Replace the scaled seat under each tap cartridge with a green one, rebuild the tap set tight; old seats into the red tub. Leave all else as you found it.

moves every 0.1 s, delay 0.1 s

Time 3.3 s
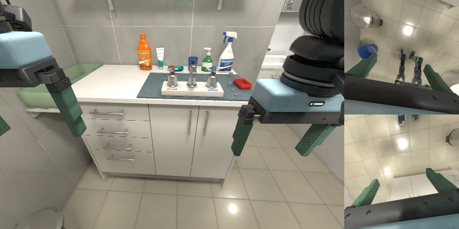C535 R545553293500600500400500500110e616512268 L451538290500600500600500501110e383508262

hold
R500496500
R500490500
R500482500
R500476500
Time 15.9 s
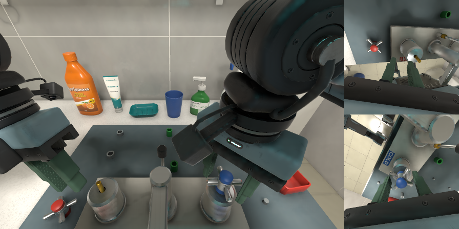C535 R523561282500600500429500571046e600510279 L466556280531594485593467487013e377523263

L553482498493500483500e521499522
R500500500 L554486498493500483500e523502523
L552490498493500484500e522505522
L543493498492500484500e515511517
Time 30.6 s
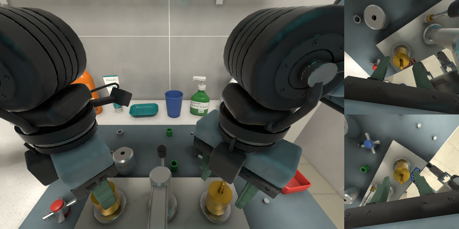C535 R523564282500600500571500430055e600507278 L471563281500600500572500430054e393515275

R500516500 L499516501
R500514500 L499514500
R500511500 L500510500
R500507500 L501507500
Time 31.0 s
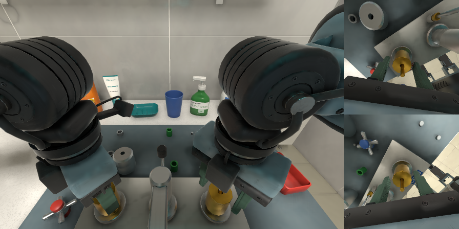C535 R523570282500600500571500430055e599510279 L470570281500600500572500430054e393518276

R500503500 L500504500
hold
hold
R500500500500500500477 L500500500500500500478
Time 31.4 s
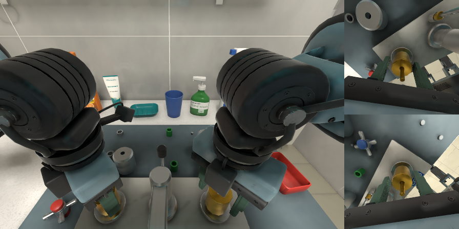C535 R523571282500600500571500430055e599510279 L471571281500600500572500430054e393519276

hold
hold
hold
R499500501500497500500 L500500500500497500500
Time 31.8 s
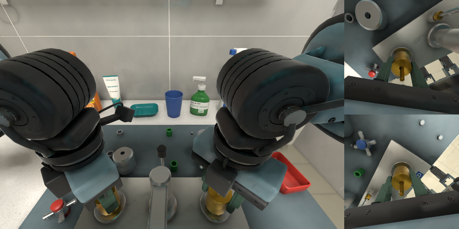C535 R523571281500600500571500430040e599510280 L471571281500600500572500430040e393519277

R499500501500478500500 L500500500500478500500e500492497
R499500501500456500500 L500500500500456500500
R499500501501446500500 L500500500500447500500e501486494
R499500501501445500500 L500500500500445500500
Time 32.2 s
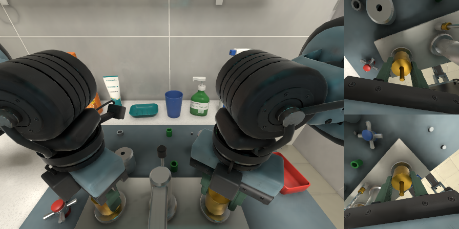C535 R523572282500600500594500466040e600515282 L470571282500600500594500467040e393515275

R499500501501445500500 L500500500500446499500e501487493
R499500501501445500500 L500500500500446499500
R500500501501445500500e500512505 L501500500500446499500e502485492
R500500501501445501500 L501500500500446499500
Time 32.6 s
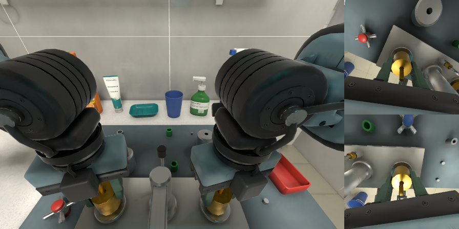C535 R523572281500600500589500546040e599521284 L470571282499600500588500547040e394509272

R500500501501445501500 L501500500500446499500e502486492
R500500501501446501500 L501500500500446499500
R500500501501447501500e499511504 L501500499500447499500e502486491
R500501501501448501500 L501500500500448499500e501493495
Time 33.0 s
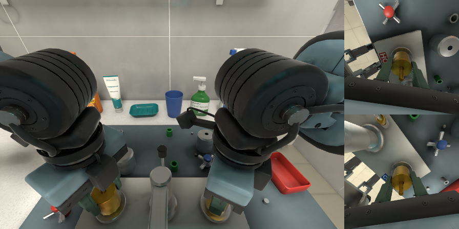C535 R523572281501600500527500596040e599527287 L470571282499600500526500597040e395503268

R500501501501449501500 L501501500500448499500
R500501501500449501500 L501501500500448499500e499501500
R500501501500449501500 L501501500500449499500
R500501501501448501500 L501501500500449499500e498504502
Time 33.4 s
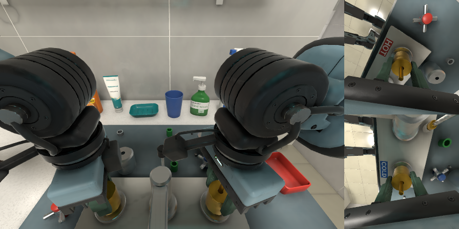C535 R523571281501600500451501587040e598532288 L470571282499600500450500586040e396501268

R500501502501448501500 L501501500500449499500
R500501502500449501500e499510502 L501501500500449500500e499502501
R500501502500449501500 L501501500500448500500
R500501502500449501500 L501501500500448500500e499501500
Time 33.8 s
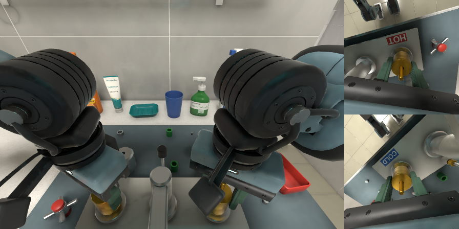C535 R523571281501600500404501527040e596537290 L470571282500600500403500526040e395502268

R500501502500449501500e501502500 L501501500500449500500e499501500
R500501502500449501500e503497498 L501501500500449500500e499503502
R500501502500448501500 L501501500500448500500
R500501502500448501500e503499499 L501501500500448500500e500501501
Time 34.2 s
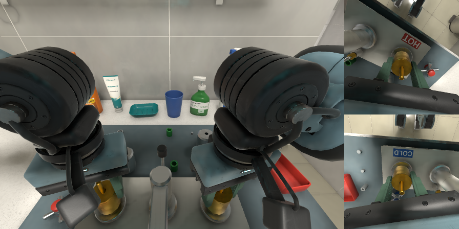C535 R523571281501600500413501451040e596538290 L470571282500600500413500450040e395501268

R500501502500454501500e504493497 L501501500500454500500e499504502
R500501502500468501500e505492497 L501501500500468500500e499506504
R500501501500482501511e505493497 L501501500500482500511
R500502501500492501500 L501501500500492500500e499504503
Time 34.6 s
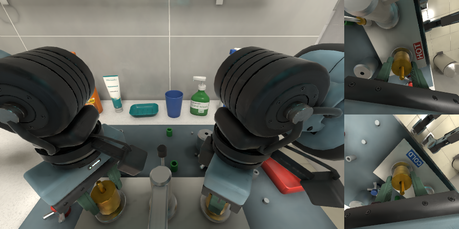C535 R523571281501600500455501411043e597534289 L471571282500600500456500410040e395503269

L500501500
R500500500
R499499500500509500500 L500500500500509500500e498507504
R500500500500530500500e502490497 L500500500500530500500
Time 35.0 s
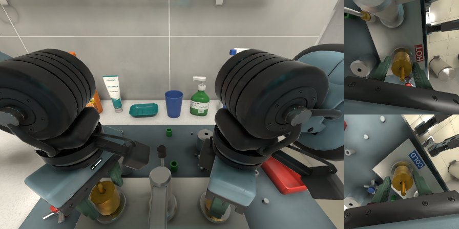C535 R523572282500600500457500410051e597534289 L471571281500600500458500409051e394505270

R500500500500548500500 L499500500500548500500
R500500500500554500500 L500500500501554500500
R500500500500555500500e502487496 L500500501501555500500
R500500500499555501500 L500500500500555500500
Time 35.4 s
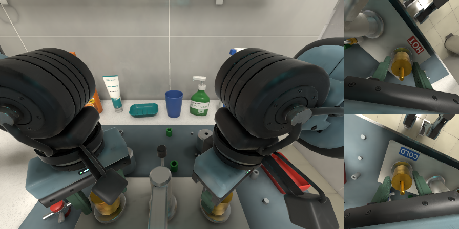C535 R523572282501600500409501459051e598528287 L471571281500600500409500458051e393512273

R500500500499555501500e503488495 L500500500500555500500
R500500500500555500500 L500501500500554501500
R500499500500554500500e501485495 L499500500500554501500e500510505
R500500500500554500500 L500500500500555500500
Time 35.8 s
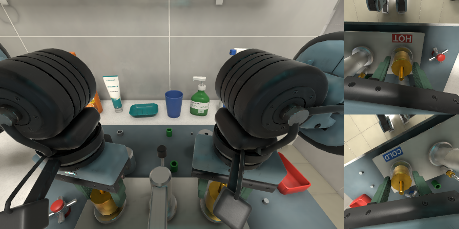C535 R523572282500600500409500540051e599523285 L471571281500600500408500539051e393518276

R500500500500555500500e501485494 L500500500500555500500
R499500499499555500500 L500501500500555500500
R499500500500555501500 L500500500500555500500e500510504
R500500500500554500500 L500500501500554500500
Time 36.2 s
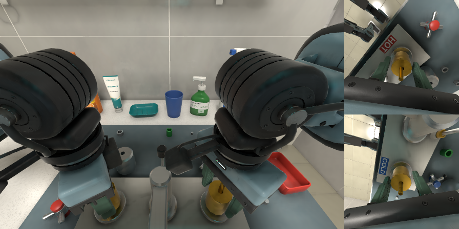C535 R523572282500600500469500595051e599517283 L471571281500600500468500595051e393523278

R501500500500554500500e500485493 L500500500500554500500
R500500500500555500500 L500500500500555500500
R500500500500555500500e499484492 L499500500500555500500e501511504
R499500500500554501500 L500500500500555500500
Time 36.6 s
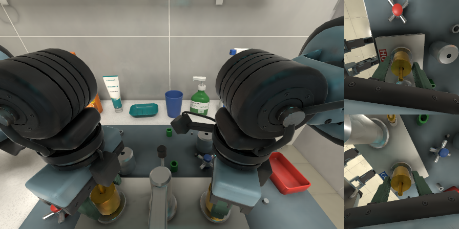C535 R523572282500600500549500587051e599510279 L471571281500600500548500588051e393529280

R499500500500554501500e498484491 L500500500500555500500
R500500499499555500500 L500501501500554501500e503509504
R500499500499555500500 L500500501501554501500
R500500500500554500500 L500500500500555500500
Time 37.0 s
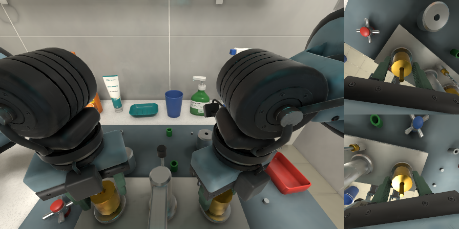C535 R523571281500600500598500522051e598503276 L471571282500600500597500524051e395533282

R500500500500548500500 L500500499500549500500e501507502
R500500500500534500500e499496498 L500500500500534500500e499496499
R500500500500519500500 L500500500500519500500e497492497
R500500500500508500500e501505503
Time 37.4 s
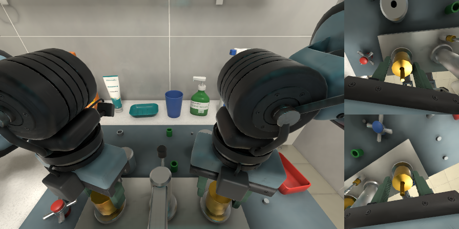C535 R523572282500600500592500461051e598501274 L471571281500600500593500462051e395534282

R500500500 L500500500500502500500
hold
R500500500
R500500500500500500480 L500500500500499500480
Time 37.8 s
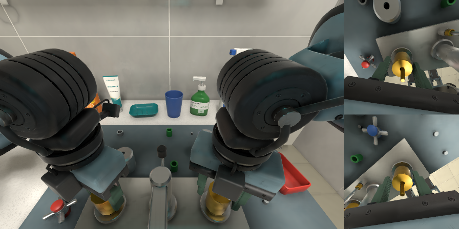C535 R523572282500600500591500458051e598502275 L471571281500600500591500458051e394534282

hold
R500500500
hold
R499500500500491500500 L499500500500492501500
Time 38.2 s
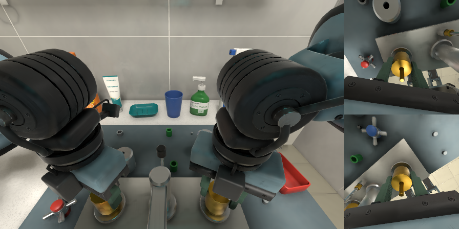C535 R523572282500600500591500458041e598502275 L471571281500600500591500459040e394534282

R499500500500470500500 L499500500500470500500
R499500500500452500500 L499500500500452500500e497489496
R499500501500445500500 L499500500500446500500
R499500501500445500500 L500500500500446500500
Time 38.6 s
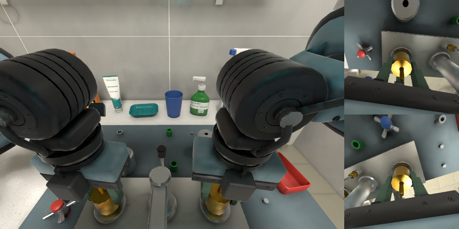C535 R523572281500600500600500507040e599508278 L471571281500600500600500509040e394530281

R499500501500445500500 L500500500500445500500e498488496
R499500501500445500500 L500500500500445499500
R499500501500445501500 L500500500500445499500e499486494
R499500501500445501500 L500500500500445499500
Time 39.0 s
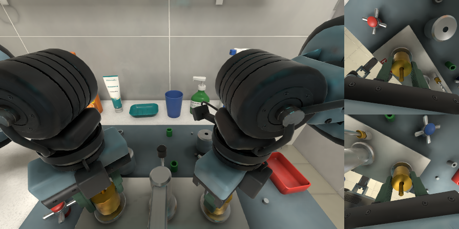C535 R523572281500600500562500579040e599515282 L470571281500600500561500580040e393524279

R500500501500444501500e501513505 L500500500500445499500
R500500501500444500500 L501500500500446499500
R500500501501445500500 L501500500500446499500e499487494
R500500501501445500500 L501500500500445499500
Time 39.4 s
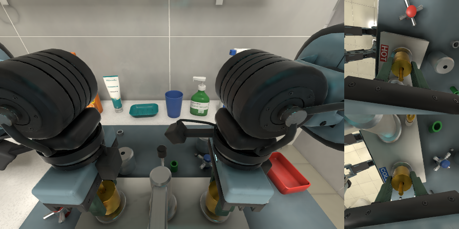C535 R523572281500600500483500599040e600521284 L471571281499600500482500598040e393519277

R500500501501445500500 L501501500500445499500
R500500501500445501500e499513504 L501501501500445499500e500487493
R500500501500445501500 L501501501500445499500
R500500502501445501500 L501501501500445499500
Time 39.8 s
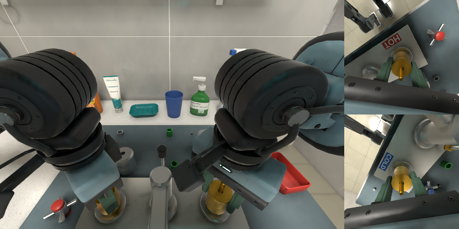C535 R523571281501600500415501553040e599527287 L470571281500600500415500552040e393513274

R500500502501446501500e499512504 L501501501500446500500e501486493
R500501502501446501500 L501501501500445500500
R500501502501445501500 L501501501500445500500
R500501502500445501500e498512503 L501501500500445500500e502485492
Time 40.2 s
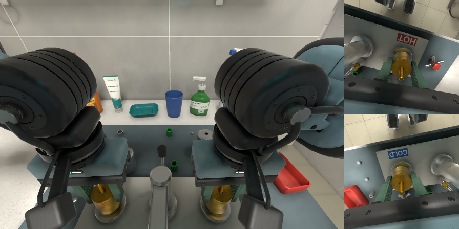C535 R523571281501600500404501473040e597533289 L471571282500600499404500472040e394508271

R500501502500445501500 L500501500500445500500
R500501502500451501500e498509502 L500501500500451500500
R500501502500466501500e502498499 L500501500500467500500e500498499
R500501502500482501511e504492497 L500501500500481500511e499504503
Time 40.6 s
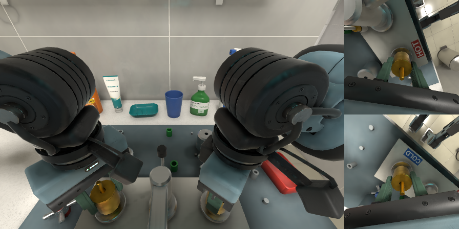C535 R523571281501600500443500418040e596536289 L470570281500600500444500417040e395503268

R500501502500493501500
hold
hold
R500500499500508500500 L500500500501509500500e498510506
